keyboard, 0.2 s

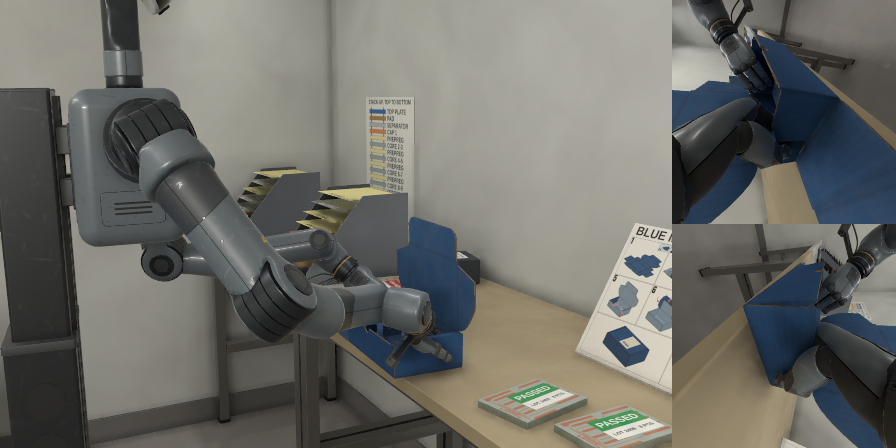R 201 515 1353, 68 67 29, -38 -1 92, 4, tips 14 34 123, 24 54 124, 6 55 124, -13 55 121. L 112 505 1553, 60 75 27, -42 1 91, 0, tips 15 -42 123, 24 -55 125, 6 -45 64, -14 -43 57. Base. Camera 1344, 0 18 98, 100 2 0

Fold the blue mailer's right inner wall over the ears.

R> d4 w3 q4 x4 L> a9 s4 q4 middle 0 0 -1 B 0 0 -0.1
